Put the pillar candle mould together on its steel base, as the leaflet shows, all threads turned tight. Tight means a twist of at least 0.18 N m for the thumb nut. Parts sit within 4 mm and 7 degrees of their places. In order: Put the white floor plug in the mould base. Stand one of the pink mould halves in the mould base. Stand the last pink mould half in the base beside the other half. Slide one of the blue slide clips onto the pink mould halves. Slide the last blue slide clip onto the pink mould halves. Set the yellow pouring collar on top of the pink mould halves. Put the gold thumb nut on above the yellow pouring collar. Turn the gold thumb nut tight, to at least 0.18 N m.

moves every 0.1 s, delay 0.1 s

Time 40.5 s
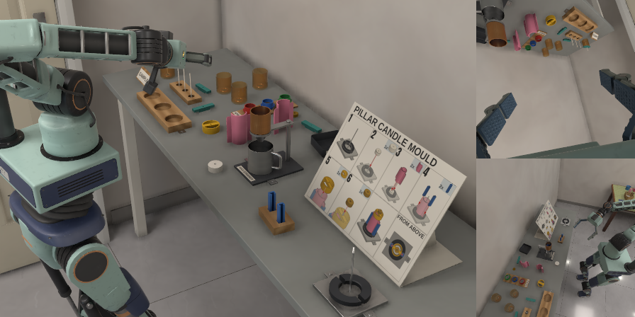C532 R465662631515549586401500517138e381606527

hold
R501500501500501502500
R502501504499503505500e502487511
R504504508498506511500e504472525
R505509512497510518500e508460540
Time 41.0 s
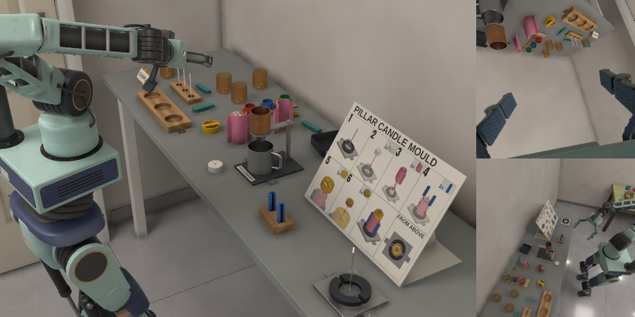C532 R465662632515550585402495520138e382604529

R507515515496515524500e511452557
R508520517495520528500e515455561
R508524518495523531500e519465557
R507524517495524530500e520475549
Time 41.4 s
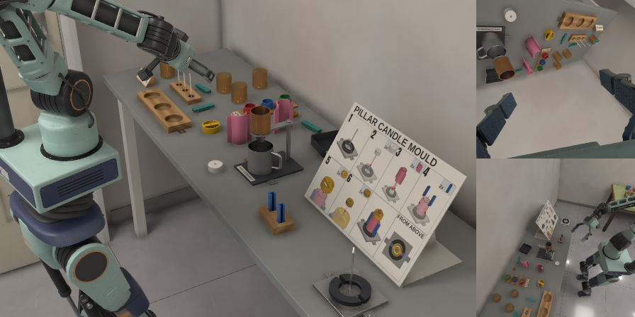C532 R468669639514561578419462545138e387585551

R506525515495525529500e518481546
R505526515495527528460
R504527515496528527460
R504527514496529525460
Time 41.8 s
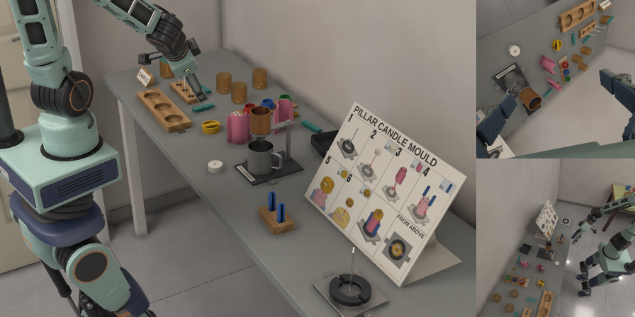C532 R471680646514572568465440572136e395576572

R503527513496530524460
R503527512497531522460
R503528511497533521460
R502529511498533520471
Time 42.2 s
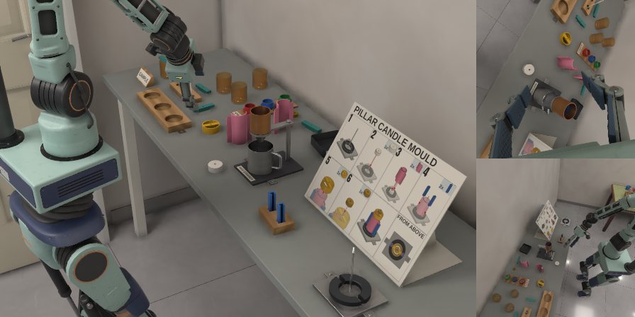C532 R473694652516582556529442576078e404573592

R502529511499534519500
R502529511499535518500
R501528510500535516500
R501529509501536514500
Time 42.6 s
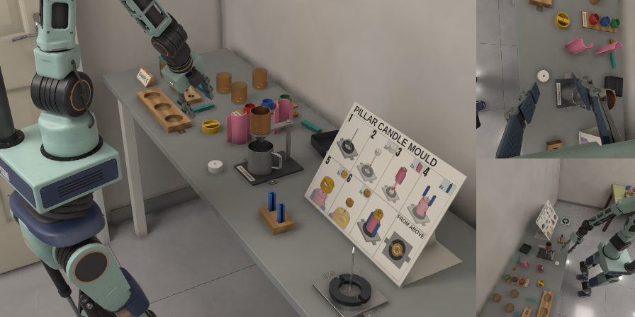C532 R474705656519586547572455553063e409574603

R501530508502537513500e510509540
R502529508502536512500e508511540
R501530508504537511500e507514541
R501530508505537510500e505517542
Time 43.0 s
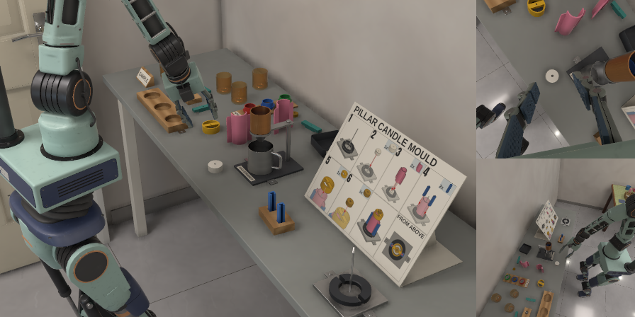C532 R474720660526590536596473497063e415579625

R501530507506537509500e501520544
R501530507507538508500e499524547
R501530505508538506500e496526545
R502529504508537505500e495528542
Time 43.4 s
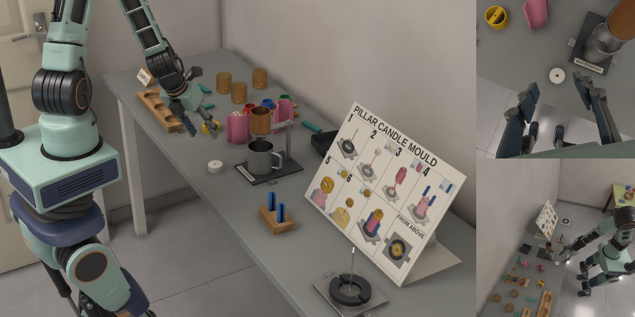C532 R475733663534590528582487444063e415589644

R501528503508534504500e495527537
R501523503508528503500
R500516502506520501500
R500512501504514501500
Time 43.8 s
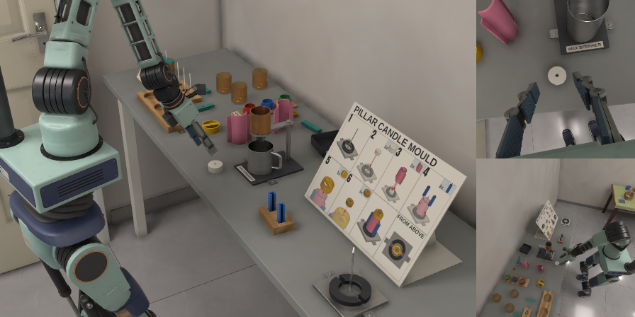C532 R475742664540589522554497416063e414598655

R500507501503508501500
hold
R500500500500501500500
hold
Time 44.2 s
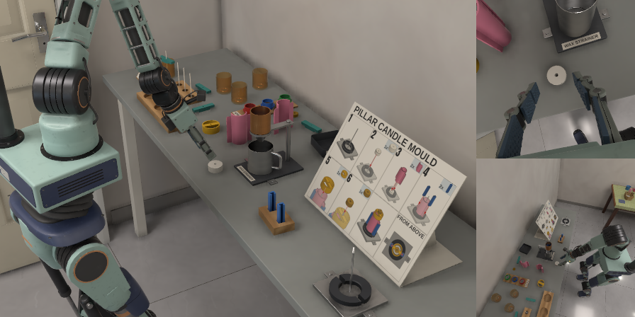C532 R475745664542588521544500410063e414601659

R500500500
hold
R502504501
R506509502
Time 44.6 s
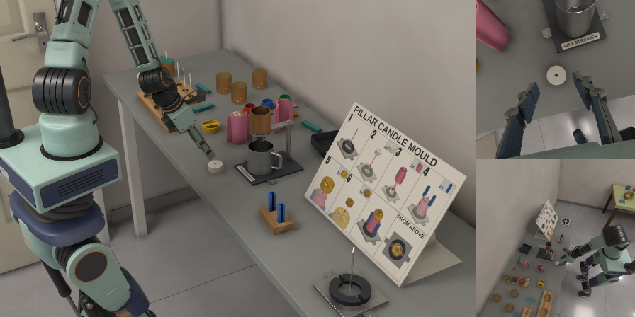C532 R475745665542588521544500410063e414601659

R511517504500499500500
R515524506
R513524507
R509518505
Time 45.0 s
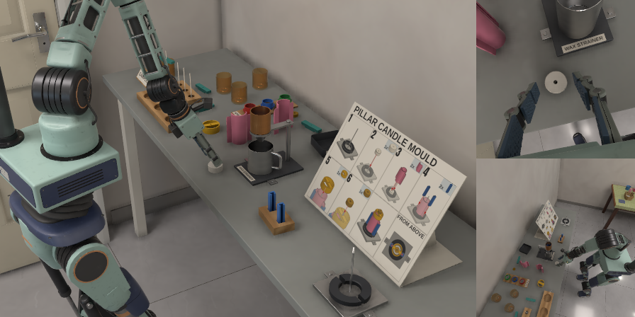C532 R481754667542588521545500411063e420611665

R505511502
R503506501
R501503501
R500501501
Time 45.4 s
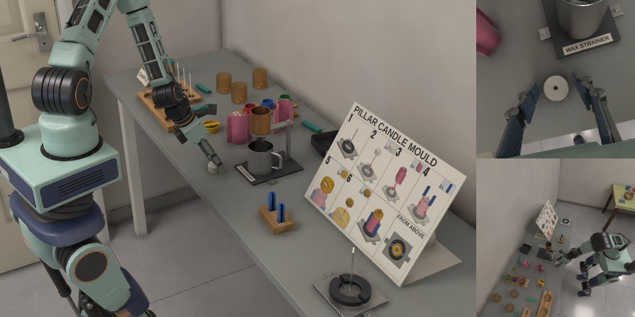C532 R482758668542588521545500411063e422614667

R500500500
hold
R500500500500500500473
R500500500
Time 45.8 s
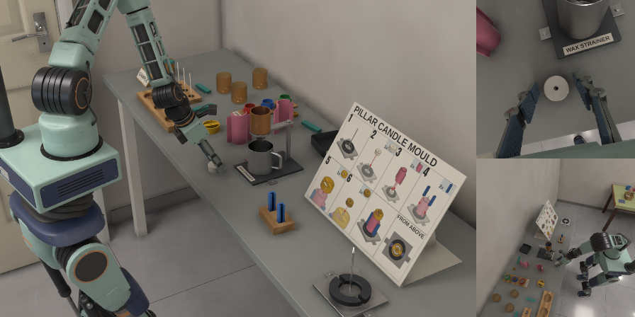C532 R482758668542588521545500411061e422614667

hold
hold
hold
hold
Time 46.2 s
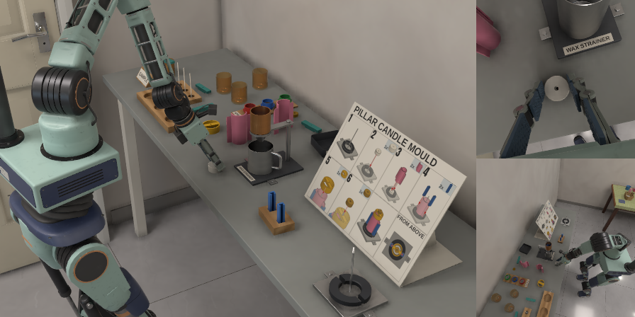C532 R482758668542588521545500411043e422614667

hold
R500500500500500500490
hold
hold
hold
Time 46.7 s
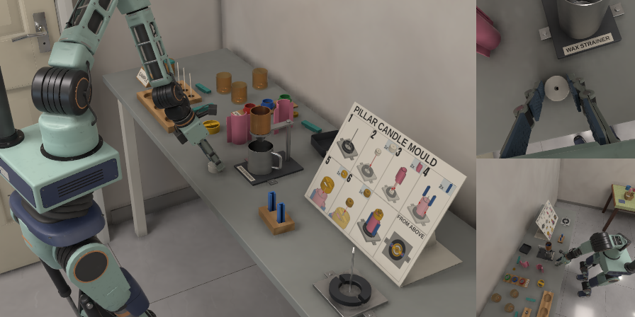C532 R482758668542588521545500411043e422614667

hold
R500494500
R501486499
R502474494499501500500e495474482
R505465487498501501500e495465472
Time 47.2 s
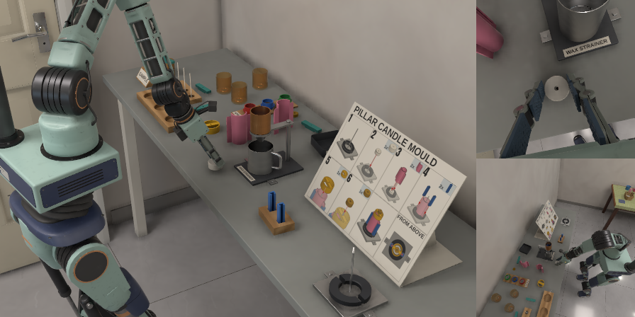C532 R482754667542588521545500411043e422611665

R511460474496502501500e502459461
R518459463494504502500e509458452
R523466455491506502500e513466452
R527472451488507502500e514475457
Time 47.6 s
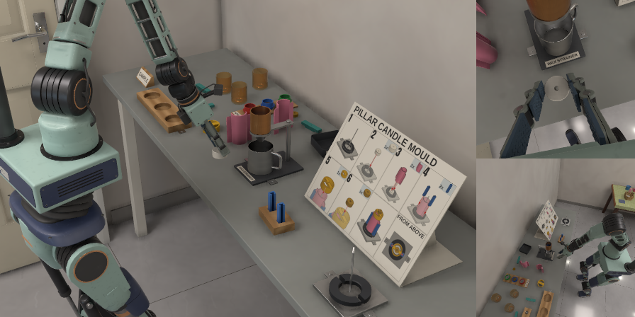C532 R488737655541590513541495409043e422595649

R530478449488508502500e516484465
R531482449488509502500e517491472
R532486449488509501500e517497480
R534488448489508501500e518501485
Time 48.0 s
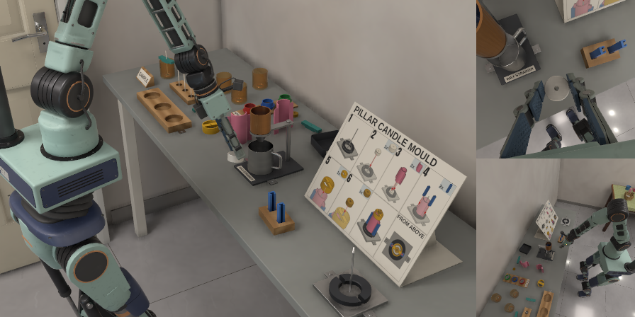C532 R502727630537592489528477407043e431586630

R535490447491508500500e519503488
R535491447493508499500
R536491446494507498500
R536492446495507498500
